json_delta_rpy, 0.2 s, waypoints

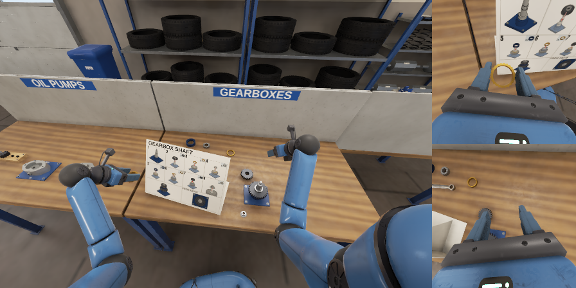R 570 -387 218, 57 2 -82, 2 -100 0, 62. L 570 296 196, 49 -39 -78, -63 -78 0, 53. Base. Camera 109 -14 799, 69 -11 -71, -16 -99 0

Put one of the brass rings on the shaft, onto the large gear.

{"right": {"position": {"x": 0.9, "y": 0.5, "z": -0.4}}, "left": {"position": {"x": 0.9, "y": 0.5, "z": -0.6}, "rotation": {"roll": 0.0, "pitch": 0.1, "yaw": 0.0}, "grip": 0.45}, "base": {"forward": 17.2, "left": -54.2, "turn_left": 4.8}}
